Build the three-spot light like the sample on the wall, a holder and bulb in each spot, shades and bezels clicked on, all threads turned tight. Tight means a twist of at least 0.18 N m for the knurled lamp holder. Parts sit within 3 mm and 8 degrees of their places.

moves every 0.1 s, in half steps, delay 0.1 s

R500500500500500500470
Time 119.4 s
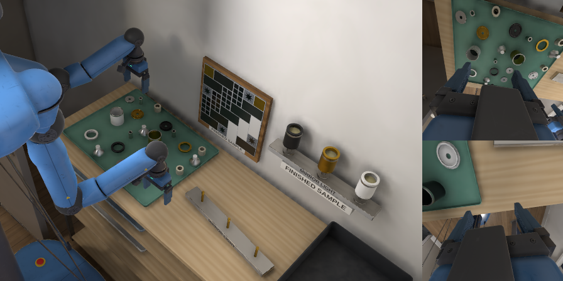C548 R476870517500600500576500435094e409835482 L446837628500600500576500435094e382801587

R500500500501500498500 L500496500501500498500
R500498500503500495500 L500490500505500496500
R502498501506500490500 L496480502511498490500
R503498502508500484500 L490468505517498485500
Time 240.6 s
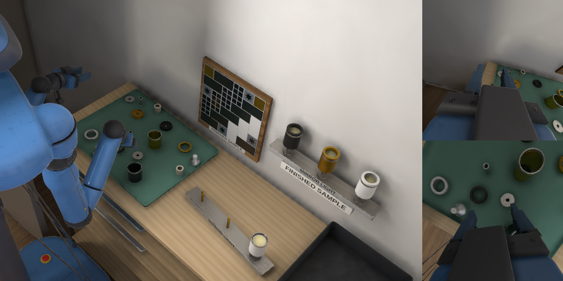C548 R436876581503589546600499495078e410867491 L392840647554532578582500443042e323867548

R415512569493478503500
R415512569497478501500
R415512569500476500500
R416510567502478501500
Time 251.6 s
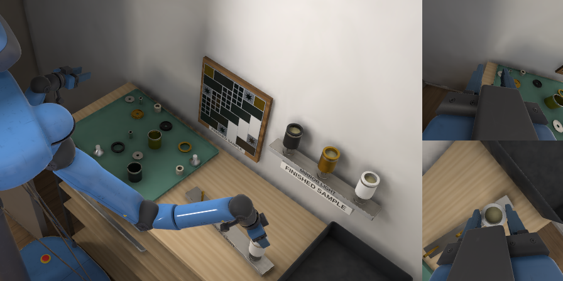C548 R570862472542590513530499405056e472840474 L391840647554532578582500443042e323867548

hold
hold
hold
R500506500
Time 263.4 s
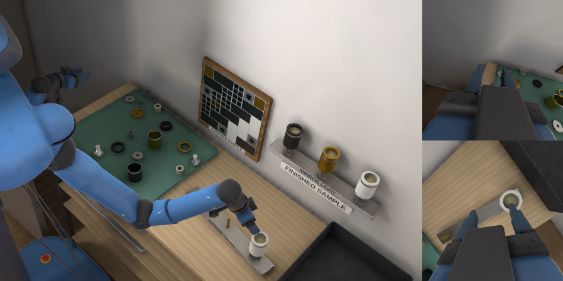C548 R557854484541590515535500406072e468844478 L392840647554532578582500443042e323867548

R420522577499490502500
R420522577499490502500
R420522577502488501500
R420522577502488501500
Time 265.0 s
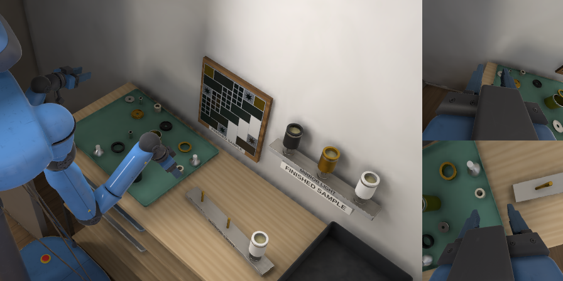C548 R487873552534590527562500421064e419866492 L392840647554532578582500443042e323867548

R421520575500490500500
R420520577502488501500
R420520577502488501500
R421520575500490500500
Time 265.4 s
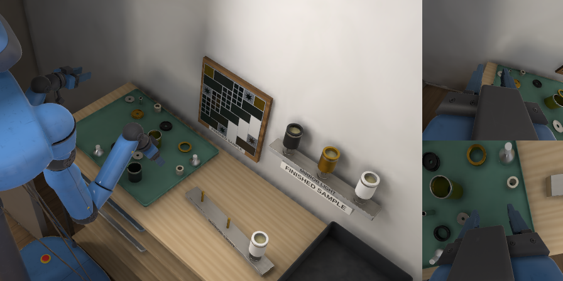C548 R470877569532590529568499427064e415866493 L392840647554532578582500443042e323867548

R426520571502490501500
R434518562501492503500
R453512544502494501500
R473506528500496500500
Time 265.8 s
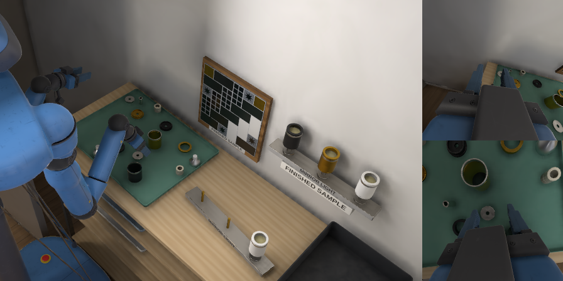C548 R454882584530590531572500431064e413866498 L392840647554532578582500443042e323867548

R487502513
hold
hold
hold
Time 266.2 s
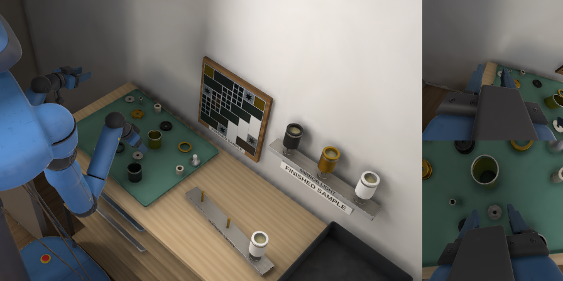C548 R452882586530590531573499432064e413865500 L392840647554532578582500443042e323867548

hold
R500514500
R501532498
R501544498502498501500
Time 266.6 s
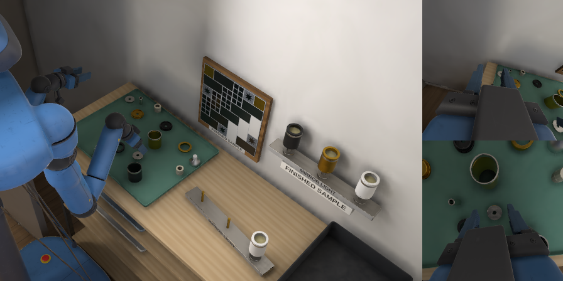C548 R452884586530590531573499432064e413865499 L392840647554532578582500443042e323867548

R501550498
R500538500
R498524499
R500510500
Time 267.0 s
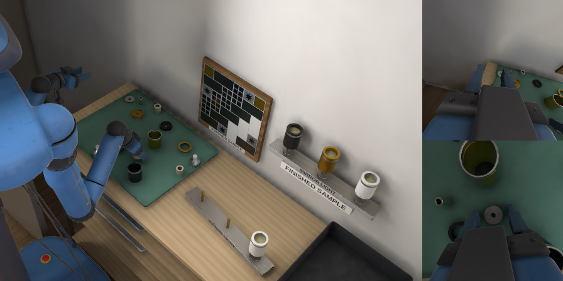C548 R452893586529590532574500432064e412866495 L392840647554532578582500443042e323867548

hold
R500500500
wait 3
R500498500500500500466
hold
hold
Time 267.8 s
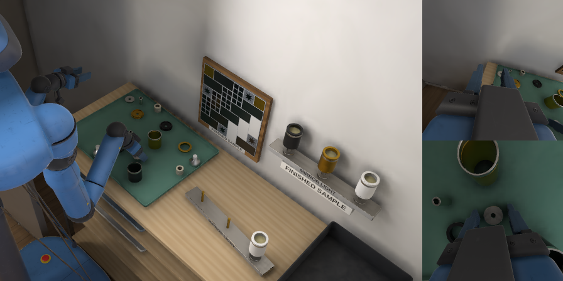C548 R452894586529590532574500432064e411866495 L392840647554532578582500443042e323867548

hold
hold
hold
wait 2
R501486498
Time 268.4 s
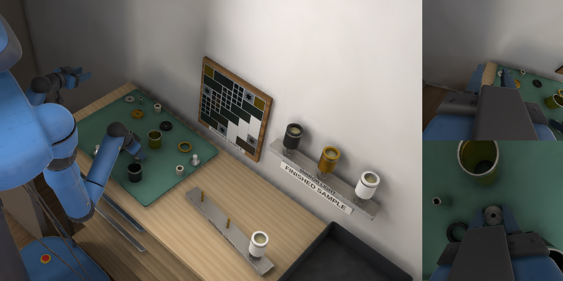C548 R452894586529590532574500432043e411866495 L392840647554532578582500443042e323867548

R506474494500502500500
R522466481500504500500
R540464464500504500500
R559468445500504500500
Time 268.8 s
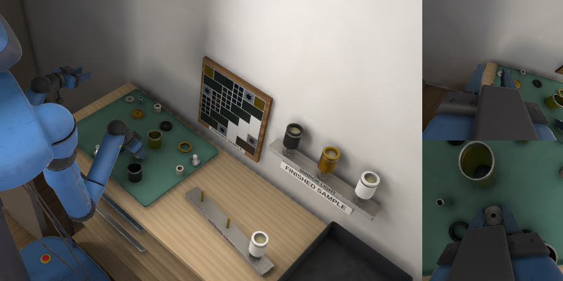C548 R454890584530590532573500431043e412866495 L392840647554532578582500443042e323867548

R574474433500506500500
R580476428498508499500
R580478428498508499500
R581478429500506500500
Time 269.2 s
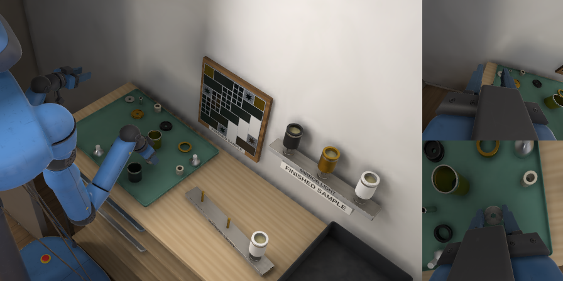C548 R469883570531590531570501429043e413866492 L392840647554532578582500443042e323867548

R581478429500506500500
R583478427498508499500
R583478427498508499500
R581478429498506499500
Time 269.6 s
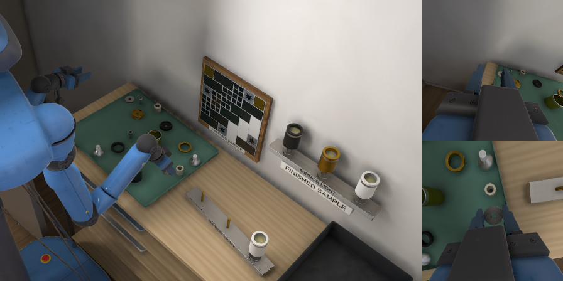C548 R487879554532590529566501425043e417866491 L392840647554532578582500443042e323867548

R580478428498506499500
R580476428501508498500
R580478428500508500500
R581478429498506499500
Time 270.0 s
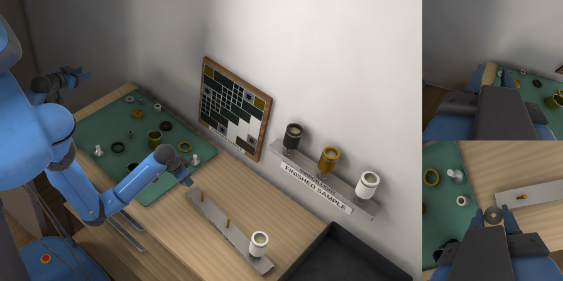C548 R505874538533590528563501422043e425865491 L392840647554532578582500443042e323867548

R581478429498506499500
R581478429500506500500
R580476428500508500500
R580476428498508499500
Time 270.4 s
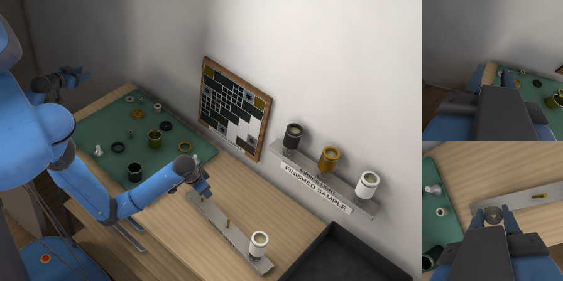C548 R523869522534590526559501419043e438861490 L392840647554532578582500443042e323867548

R579478429498506499500
R572486437500506500500
R559498445501506498500
R537510464
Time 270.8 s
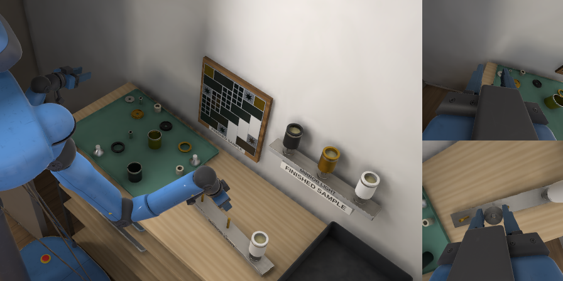C548 R539865506535590524555501417043e452855486 L392840647554532578582500443042e323867548

R517518485498502499500
R505514496
hold
hold
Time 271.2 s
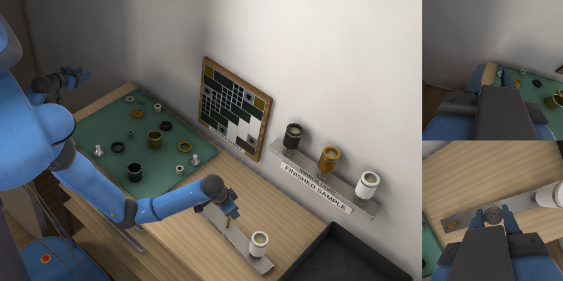C548 R545868501536590523554500416043e454854484 L392840647554532578582500443042e323867548

hold
R500508500
R499518497
R499524497
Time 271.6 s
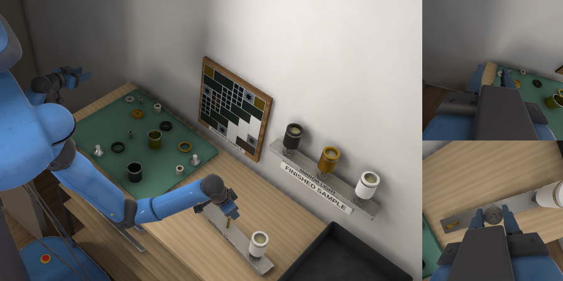C548 R545869501536590523554500416043e454854484 L392840647554532578582500443042e323867548

R500522500
R500518500
R500516500
R500516500
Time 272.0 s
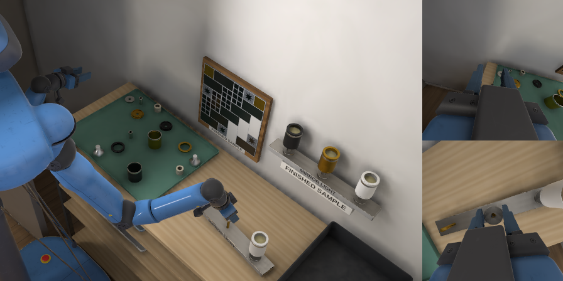C548 R545873501536590523554500416043e452856484 L392840647554532578582500443042e323867548

R500512500
R498506499
hold
hold
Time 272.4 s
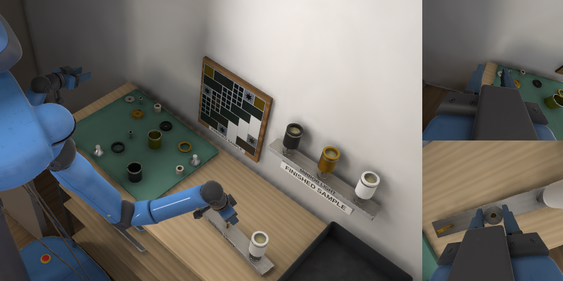C548 R545876501536590523554500416043e451856484 L392840647554532578582500443042e323867548

hold
R500514500
R500532500
R500546500
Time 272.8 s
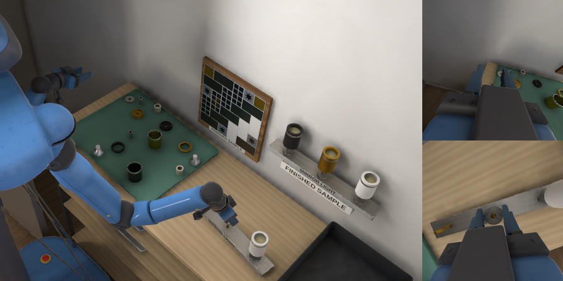C548 R545879501536590523554500416043e450856484 L392840647554532578582500443042e323867548

R500554500
R499546502
R500530500500500500515
R498514499
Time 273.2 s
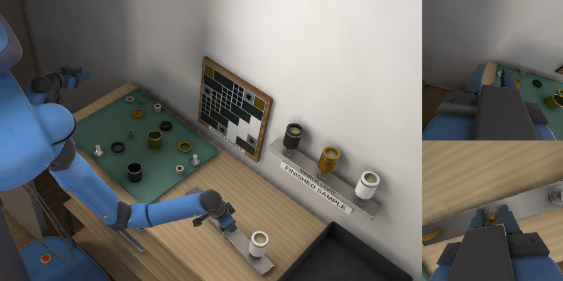C548 R545889501536590523554500416043e447858484 L392840647554532578582500443042e323867548

hold
hold
hold
hold
R500486500
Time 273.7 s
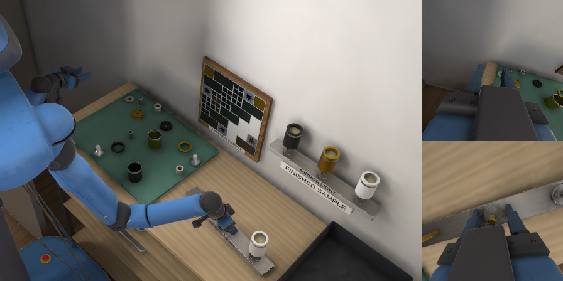C548 R545890501536590523554500416058e446858484 L392840647554532578582500443042e323867548

R500468500
R500442500
R498422503
R488420516500498500500
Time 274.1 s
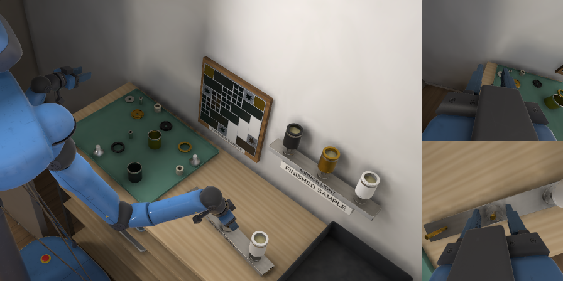C548 R545881501536590523554500416058e448857484 L392840647554532578582500443042e323867548

R472432529500496500480
R451450550500496500500
R436470566502496501500
R428486575500494500500
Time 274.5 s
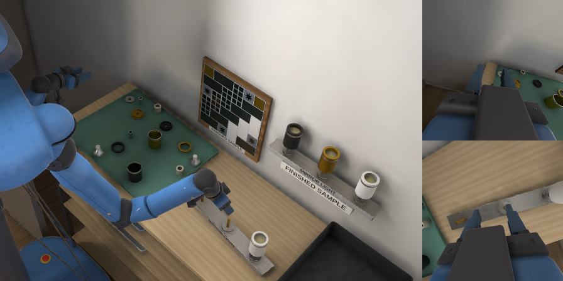C548 R537867510536590524556500417058e449857486 L392840647554532578582500443042e323867548

R423500579500494500500
R422508581502494501500
R423510579502494501500
R423510579500494500500
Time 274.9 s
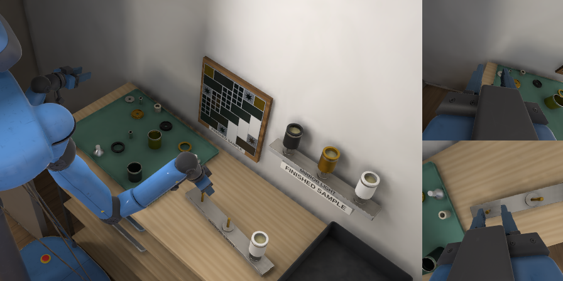C548 R520867527535590526559500419038e439861491 L392840647554532578582500443042e322867548

R424510577500494500500
R424510577502494501500
R423510579502494501500
R423510579500494500500
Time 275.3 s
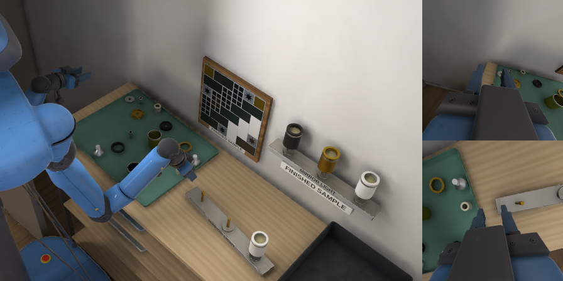C548 R504870545534590527562500422038e429864494 L392840647554532578582500443042e323867548

R425508580500494500500
R423510579
R423510579502494501500
R423510579502494501500
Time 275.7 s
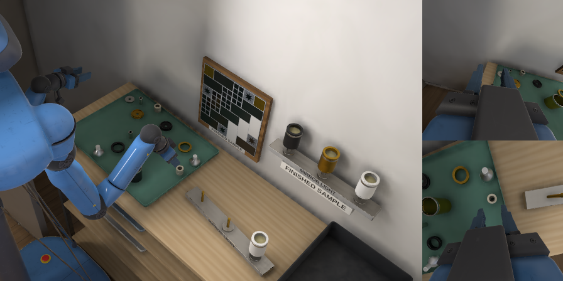C548 R487872562533590528565500424038e423865497 L392840647554532578582500443042e323867548

R423510579502494501500
R425510580500494500500
R426510578499494502500
R423510579501494503500
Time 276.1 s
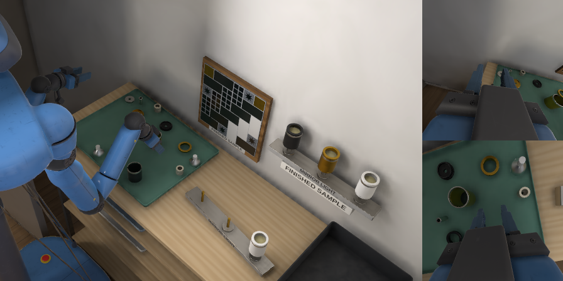C548 R470874580532590530568500427038e419864502 L392840647554532578582500443042e323867548

R423508579502494501500
R424508577500494500500
R424508577500494500500
R429510573502494501500
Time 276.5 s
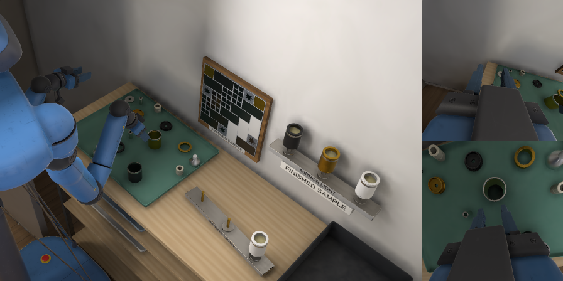C548 R454876598531590531571500430038e416862511 L392840647554532578582500443042e323867548

R437508564
R455504547502496501500
R473502528
R487502513
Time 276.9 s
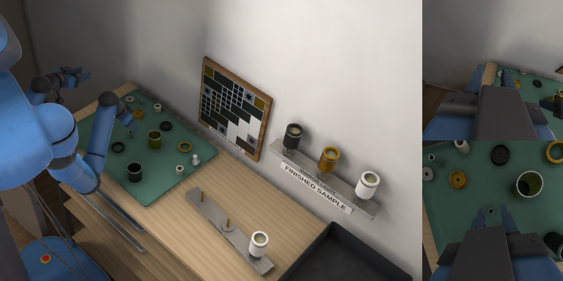C548 R442878610530590532573500432038e413859519 L392840648554532578582500443042e323867548

hold
hold
hold
hold
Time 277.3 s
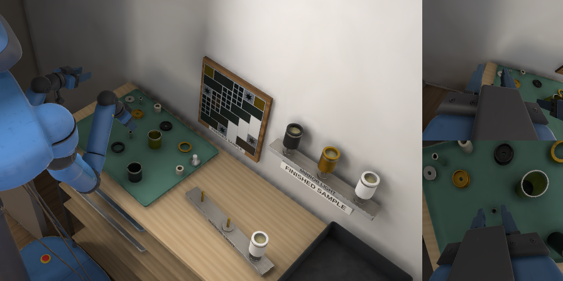C548 R441878611529590532573501432038e413859520 L392840647554532578582500443042e323867548

R500514500
R500530500498500499500
R501544498
R500548500
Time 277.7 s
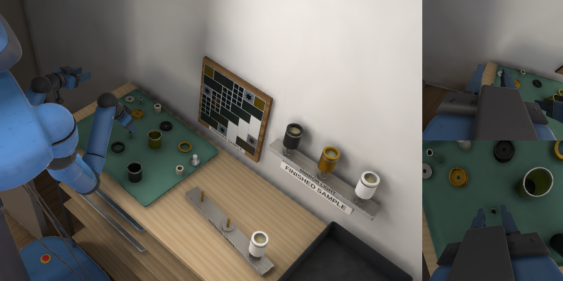C548 R441883611530590532573500432038e413859519 L392840647554532578582500443042e323867548

R500540500
R500526500
hold
R498502499
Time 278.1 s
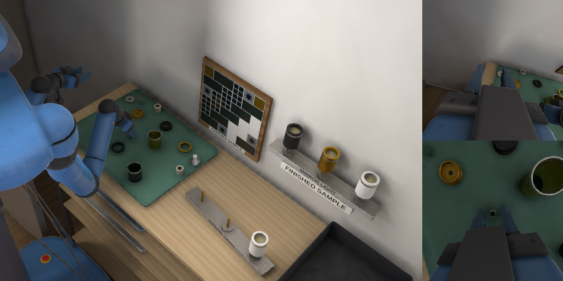C548 R441890611530590532573500432038e412860517 L392840647554532578582500443042e323867548

hold
hold
R500500500500500500469
hold
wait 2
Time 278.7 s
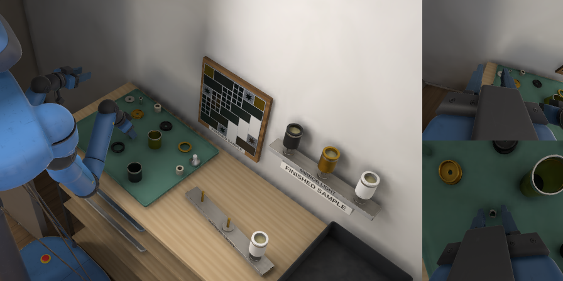C548 R441891611530590532573500432038e412860517 L392840647554532578582500443042e323867548

hold
hold
hold
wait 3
R501486498
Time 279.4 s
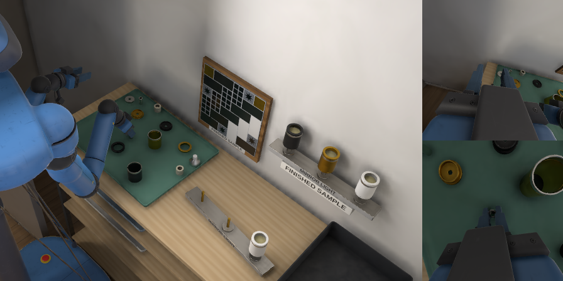C548 R441891611530590532573500432016e412860517 L392840647554532578582500443042e323867548

R506470494500502500500
R518458483500504500500
R532452466500506500500
R552458445500508500500
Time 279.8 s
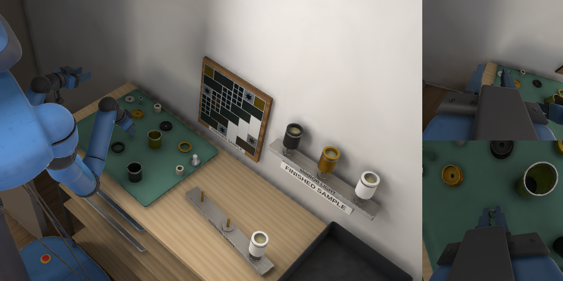C548 R442885610530590531572500431016e413860517 L392840647554532578582500443042e323867548

R567470429500510500500
R574480422500512500500
R576484418498512499500
R578488419498512499500
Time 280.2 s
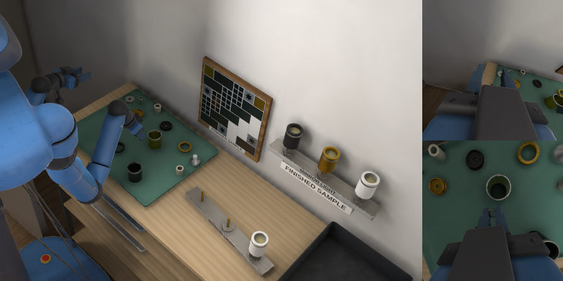C548 R456878595532590530567501426016e416862510 L392840647554532578582500443042e323867548

R575488420498512499500
R575486420500510500500
R575488420500510500500
R578488419498512499500
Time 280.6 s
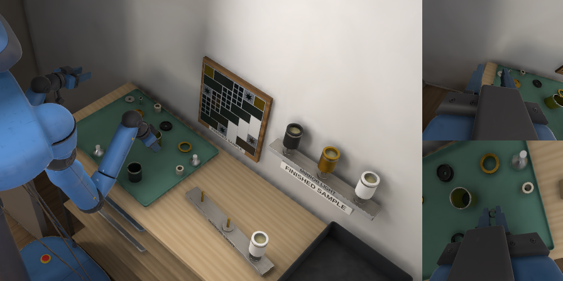C548 R472875577534590527561501421016e419864502 L392840647554532578582500443042e323867548

R577486421498512499500
R575486420498510499500
R575488420498510499500
R577486421501512498500
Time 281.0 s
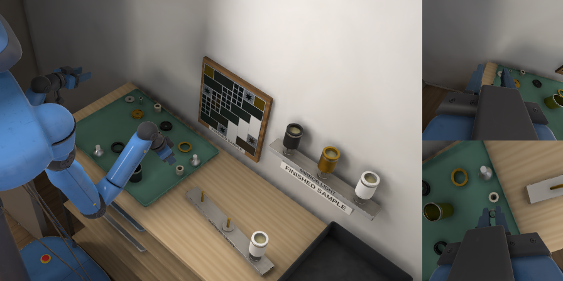C548 R489872559536590524555500416016e422865498 L392840647554532578582500443042e323867548

R577486421501512498500
R575486420498510499500
R575488420498510499500
R575486420500512500500
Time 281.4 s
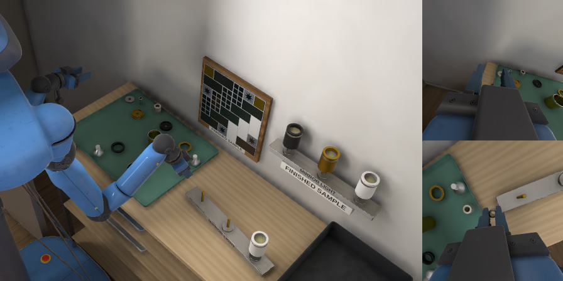C548 R506869542538590521548500412016e428864495 L392840647554532578582500443042e323867548

R575486420500512500500
R575486420498512499500
R575486420498512499500
R575486420498510499500
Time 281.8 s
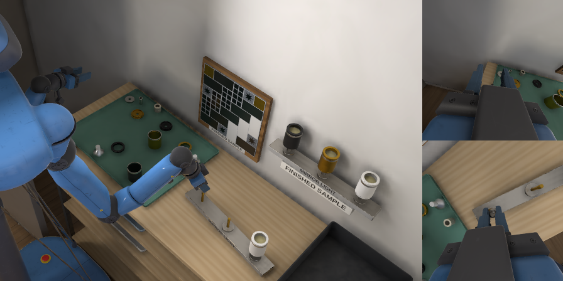C548 R522866524540590518540500408016e438861493 L392840647554532578582500443042e323867548

R574488422500510500500
R568492427500510500500
R557498437498510499500
R539506458
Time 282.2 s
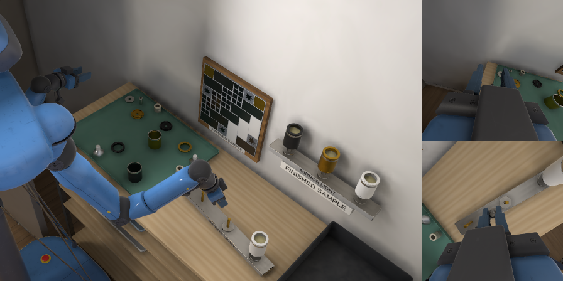C548 R538864506540590515533500406016e449857488 L392840647554532578582500443042e323867548

R521512478500504500500
R507510493
hold
hold
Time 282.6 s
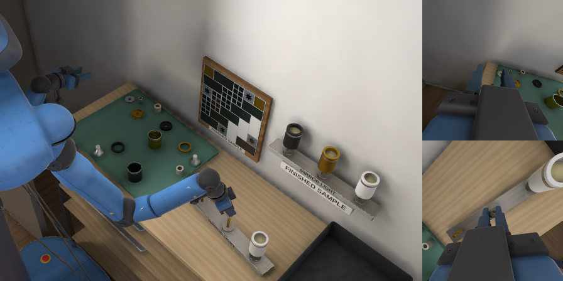C548 R544866500541590513530500405016e452855486 L392840647554532578582500443042e323867548

hold
R500506500
R498512499
R498514499
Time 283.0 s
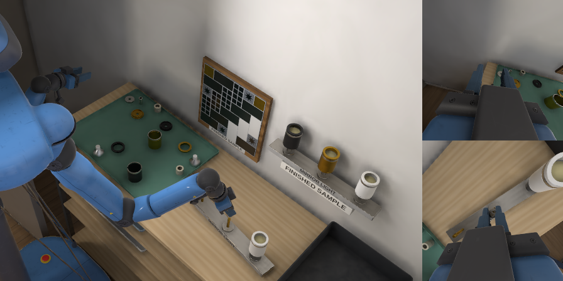C548 R544867500541590513530500404016e452855486 L392840647554532578582500443042e323867548

R500512500
R500514500
R500514500
R500514500
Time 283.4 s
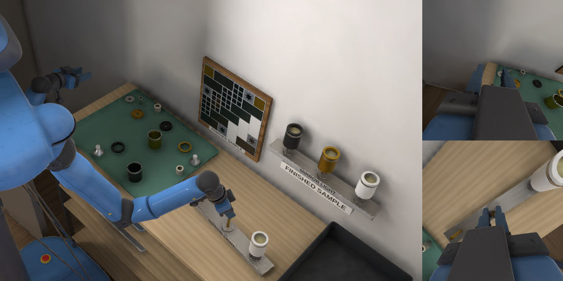C548 R544870500541590513530500404016e450856486 L392840647554532578582500443042e323867548

R500512500
R498508499
R500504500
hold
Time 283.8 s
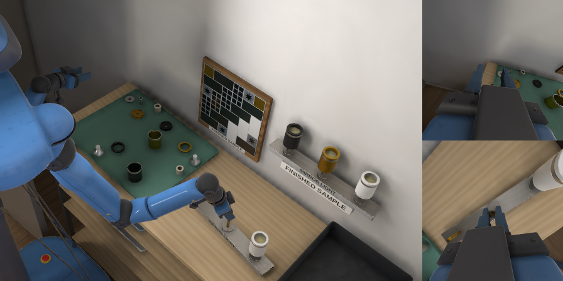C548 R544873500541590513530500404016e449857486 L392840647554532578582500443042e323867548

hold
R500512500
R500526500
R500540500
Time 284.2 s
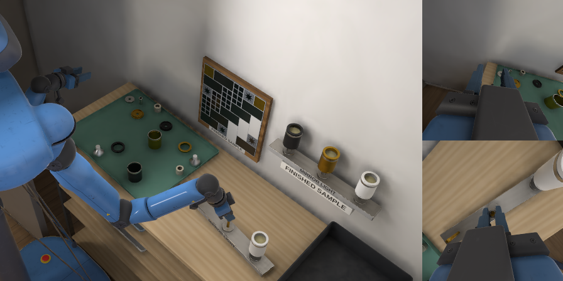C548 R544875500541590513530500404016e449857486 L392840647554532578582500443042e323867548

R500548500
R500540500
R500526500501500498516
R498510499
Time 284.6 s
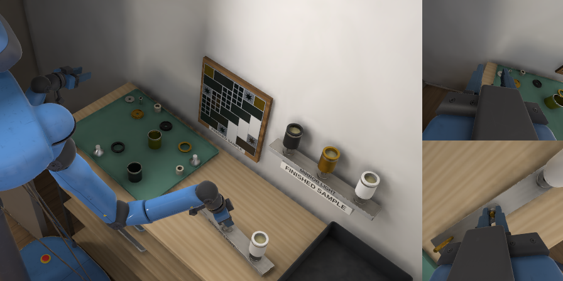C548 R544883500541590513530500404016e445859486 L392840647554532578582500443042e323867548

R498502499
hold
hold
hold
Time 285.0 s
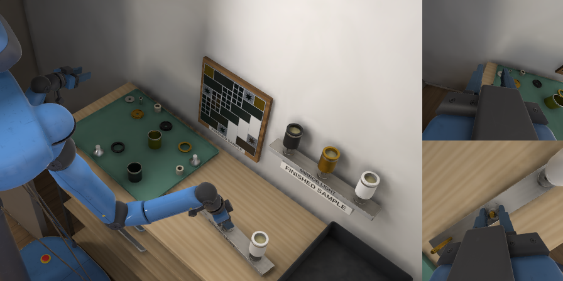C548 R544884500542590513530500404032e444859485 L392840647554532578582500443042e323867548

hold
hold
R500484500
R500468500
R498452503498498499500
